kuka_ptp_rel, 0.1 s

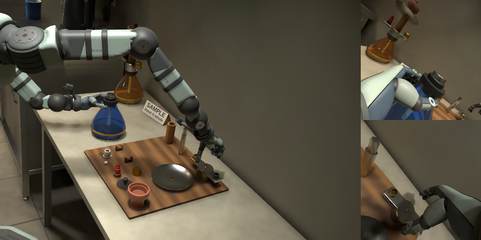R joints 116 54 -31 69 -23 0 -17, 406 -675 90, 0 0 -100, 84 -54 0, 76, tips 12 -5 104, 20 84 105, 5 83 105, -9 34 55. L joints 56 -6 53 57 -49 15 -13, 474 -239 125, -1 -100 1, -100 1 -1, 46, tips 16 -4 104, 18 -61 105, 4 -64 105, -10 -71 102. Torso joints 726. Base. Camera -751 -937 834, 84 28 -46, 39 -91 15

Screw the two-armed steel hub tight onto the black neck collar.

R: PTP_REL {A1 -1.93, A2 0.16, A3 1.69, A4 -0.74, A5 0.39, A6 0.42, A7 0.36}
R: GRIP(76.0)
L: GRIP(31.0)
